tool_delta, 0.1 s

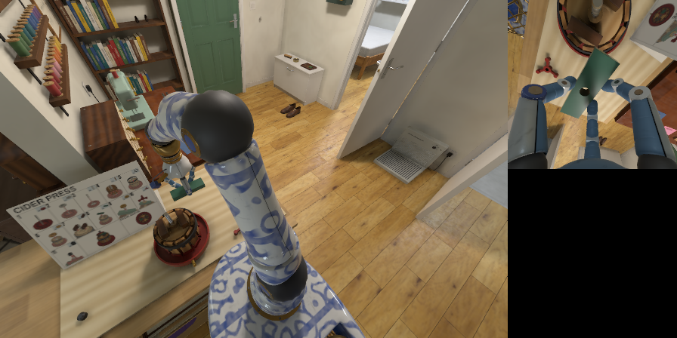R -252 570 415, -1 100 1, -55 -1 84, 39, tips 0 -35 147, 21 12 146, -20 12 146. Base. Camera 856, 0 75 66, 100 0 0

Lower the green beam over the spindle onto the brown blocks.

R557496495500501500485t500512496i500493498m500493498 B500500500
